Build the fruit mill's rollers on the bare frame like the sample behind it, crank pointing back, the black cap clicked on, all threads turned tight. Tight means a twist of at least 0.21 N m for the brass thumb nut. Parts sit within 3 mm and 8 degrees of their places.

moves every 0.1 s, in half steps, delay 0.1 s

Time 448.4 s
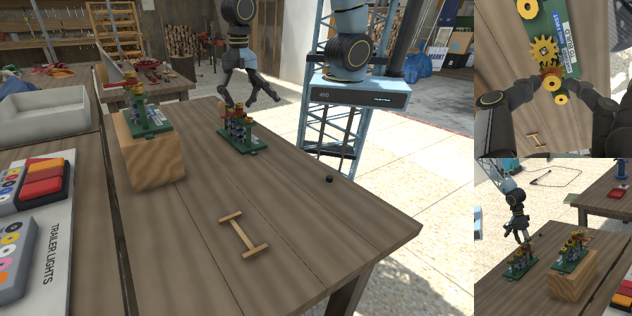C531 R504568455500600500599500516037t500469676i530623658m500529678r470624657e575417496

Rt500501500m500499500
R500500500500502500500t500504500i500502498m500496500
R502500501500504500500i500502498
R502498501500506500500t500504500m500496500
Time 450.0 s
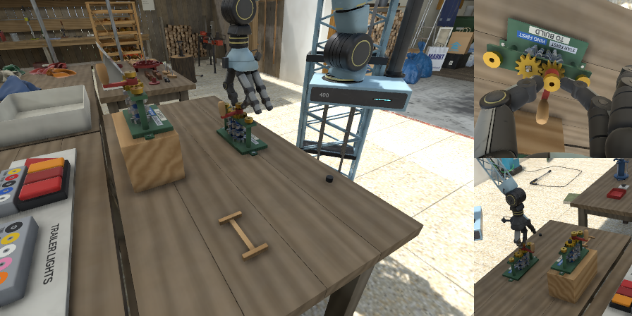C531 R504568455500600500562500421023t500474675i530610669m500520678r470616664e577417493

R499500502500590500500r500492505
R501500503500590500500r500492505
R501500503500588500500i500503498r500492505
R501498503500588500500i500504497r500492505
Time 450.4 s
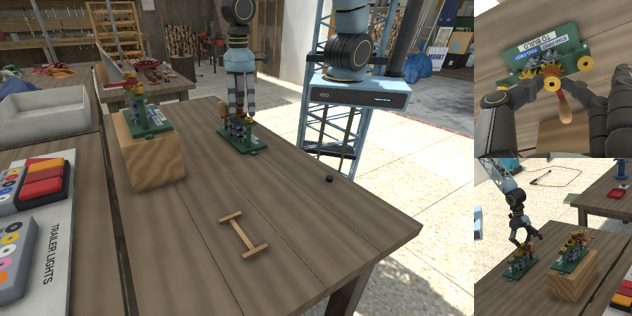C531 R504568455500600500502500400023t500474675i530604673m500520678r470606671e578417491

R501500503501588498500r500493504
R501500503501584498500
R501500503500554500500
hold
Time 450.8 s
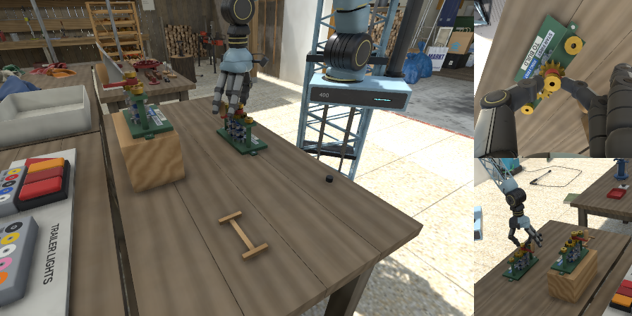C531 R503568455500600500445500416023t500474675i530602674m500520678r470599675e578417489

hold
hold
Rt500506498i500503498m500489496
R502500501503492499500t500501500i500501500m500499500
R504500502503468499500t500499500m500501500
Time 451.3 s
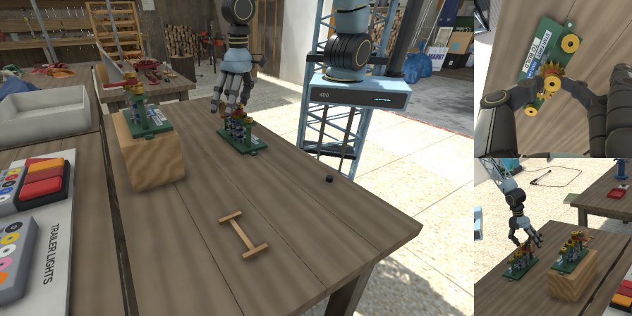C531 R503568455499600499442499418023t500474675i530602674m500521678r470598675e579417488

R502500501500444500500
R501498503500426500500t500499500
R502500501500416500500t500498500m500500499r500502499
R501500498500412500500t500495500i500505497m500505499r500506497
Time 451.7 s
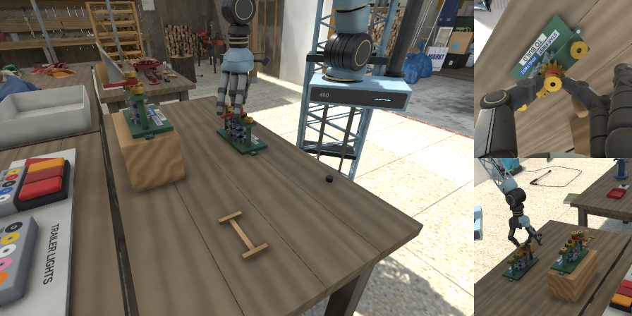C531 R504568455500600500473500404027t500473676i530602674m500523679r470598675e578417490

R500500500500412500500t500494500i500513491m500507499r500515491
R500500500500412500500i500511493m500506500r500519487
R502500501500410500500t500498500i500513490m500502500r500517488
R500500500500410500500t500501500r500512491
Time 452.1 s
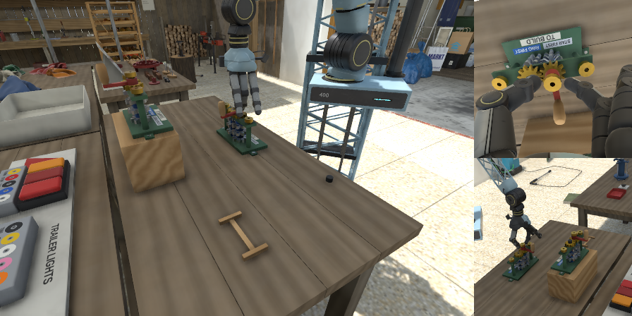C531 R504568455500600500536500407038t500468676i530611668m500529678r470612667e577417492

R500500500500412500500i500507494
R501500498500412500500i500506495r500503497
R502500501500412500500
R500500500500412500500r500503497
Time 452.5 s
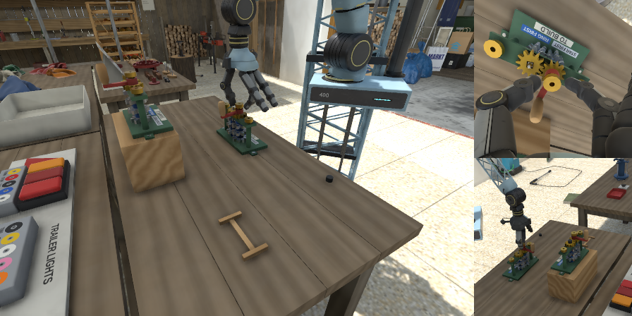C531 R504568455500600500585500447038t500469676i530622660m500530678r470622659e576417494

R500500500500412500500r500504496
R501500498500418500500
R502498501500446500500
Rr500503497
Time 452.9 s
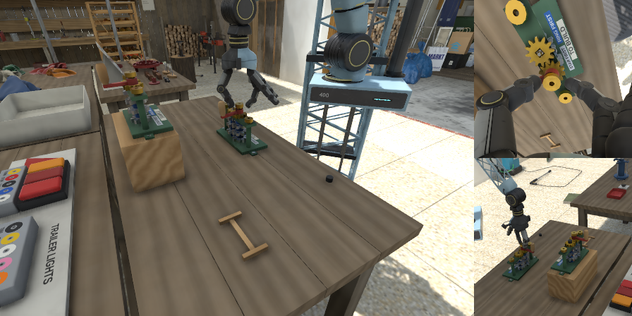C531 R504568455500600500600500506037t500469676i530624658m500530678r470622660e575417496

R500500500
hold
Rt500501500m500499500
R500500500500502500500t500505500m500496500
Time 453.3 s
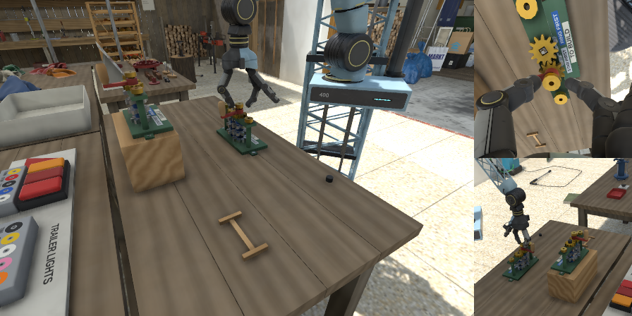C531 R504568455500600500599500516037t500469676i530624658m500530678r470621660e575417496

R500500500500504500500m500496500
R500500500500506500500t500504500m500496500
Rt500499500m500496500
R500500500500504500500m500496500
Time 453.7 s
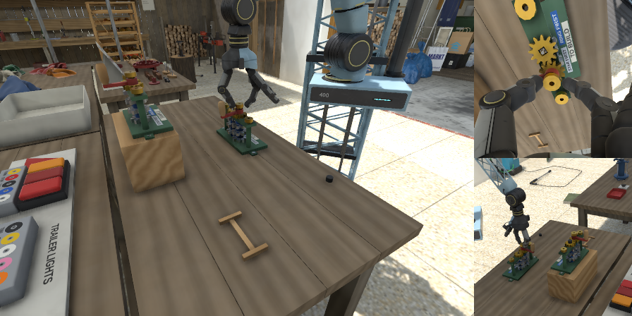C531 R504568455500600500599500513030t500472676i530624658m500525678r470621661e575417496

R500500500500508500500m500496500
R500500500500526500500m500496500
R500498500500548500500t500501500m500499500
R500498500500568500500t500506498i500499501m500493497r500502498
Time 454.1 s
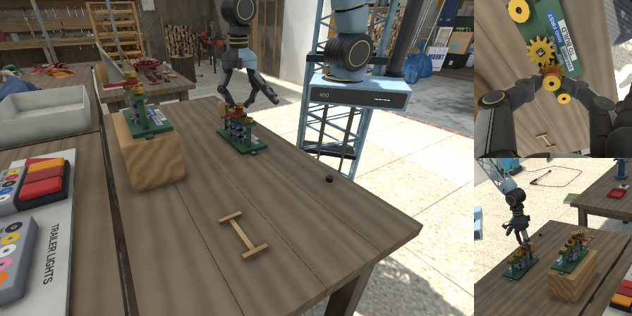C531 R504568455500600500600500500028t500471676i530624658m500522678r470621661e575417496

R500500500500582500500t500511497i500495504m500485494r500499501
R500500500500588500500t500514496i500492507m500481492r500495504
R500500500500588500500t500512496i500492506m500482493r500493505
R499500502500588500500t500512496i500492506m500482493r500492506
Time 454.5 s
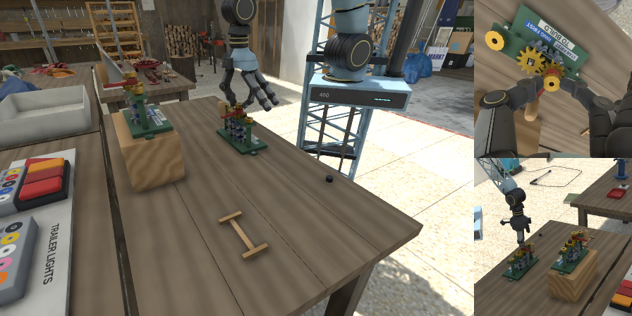C531 R504568455500600500583500445023t500474675i530619662m500520677r470617664e576417494

R499500502500588500500i500492506r500492505
R499500502500590500500i500492505r500492505
R499500502500590500500i500492505m500481493r500493504
R499500502501588498500i500494504r500493504
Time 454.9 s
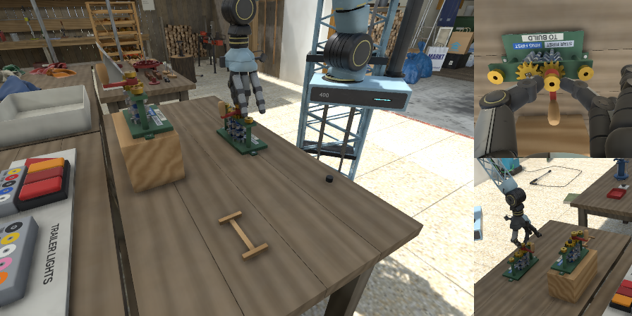C531 R504568455500600500534500406022t500474675i530608670m500520677r470607671e577417492

R501500503501588498500i500493504r500493504
R501500503500588500500
R501500503500588500500i500497501r500496502
R501500503500584500500i500498501
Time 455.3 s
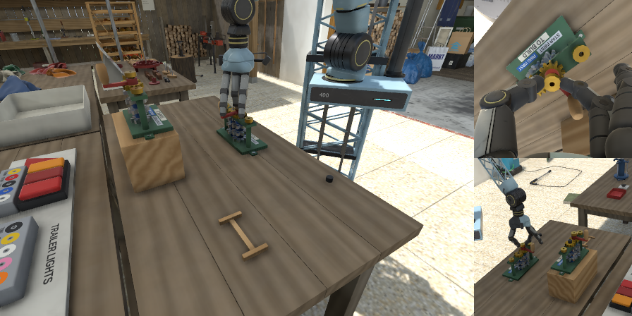C531 R504568455500600500471499404022t500475675i530601674m500520677r470600675e578417489

R501500503500554500500i500497501
Ri500496502r500498501
hold
R502500501503500499500i500497501
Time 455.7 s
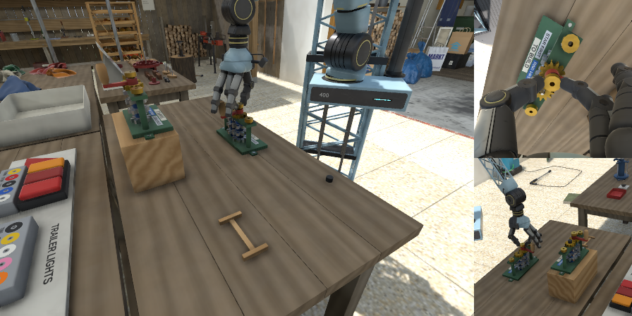C531 R503568455500600499442499418022t500475675i530597675m500520677r470597676e579417488

hold
hold
R501500503500496500500t500508498m500485495
R501500503500490500500t500503499m500495498
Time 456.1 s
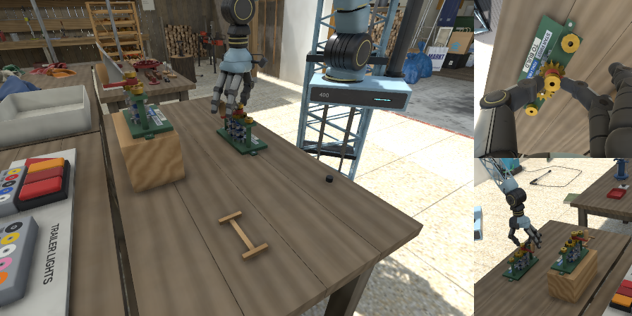C531 R503568455500600500442500419022t500475675i530595676m500520677r470597676e579417488

R503500503500470500500t500499500m500500501
R504500502500446500500m500501500
R502500501500426500500t500499500
R500500500501414498500t500499500m500499499
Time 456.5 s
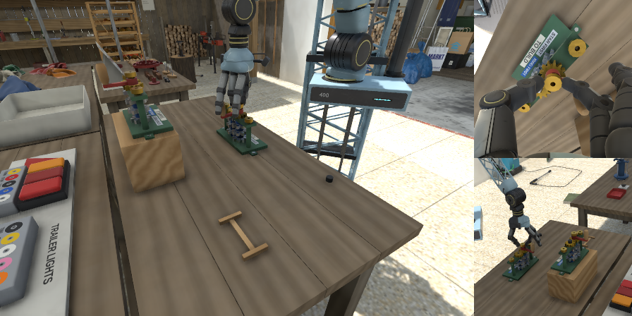C531 R504568455499600500465500406027t500474675i530595676m500524678r470597676e579417489

R500500500501410498500t500496500m500501499
R500500500500410500500t500495500m500502499
R502500501500412500500t500497500
R502500501500412500500i500513494m500504500r500512493
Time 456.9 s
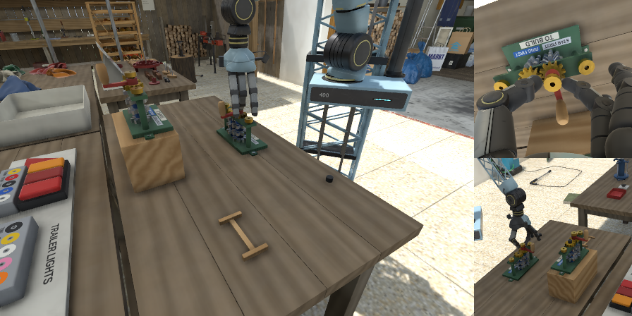C531 R504568455500600500529500404032t500470675i530595676m500525677r470597676e577417491

R500500500500412500500i500517491m500503501r500517490
R500500500500412500500i500517490r500516490
R500500500500412500500t500500501i500514490r500515489
R500500500500410500500i500513490m500501500r500512491
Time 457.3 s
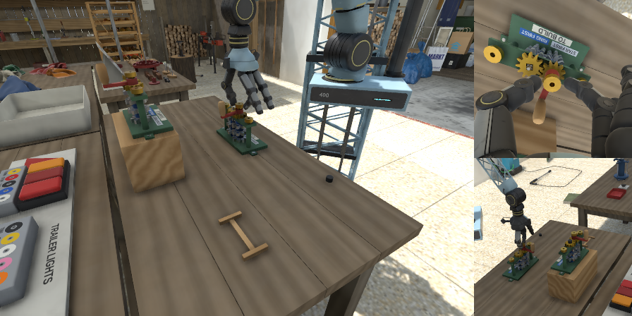C531 R504568455500600500580500440036t500469675i530612667m500528678r470613666e577417493

R501500498500410500500i500510492r500509493
R501500498500412500500i500506495r500505496
R500500500500418500500
R499500502500448500500i500501499
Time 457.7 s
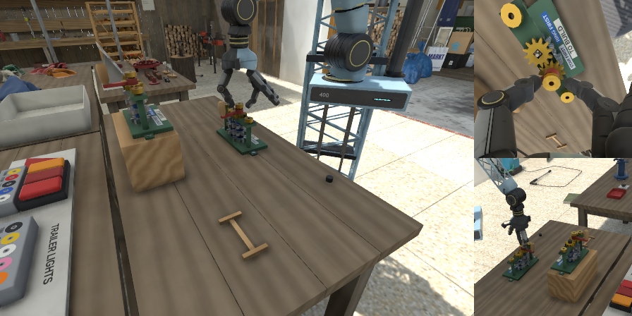C531 R504568455500600500600500500036t500469676i530624658m500529678r470624657e575417495

R502500501500480500500
hold
hold
R500498500500502500500t500502500m500498500
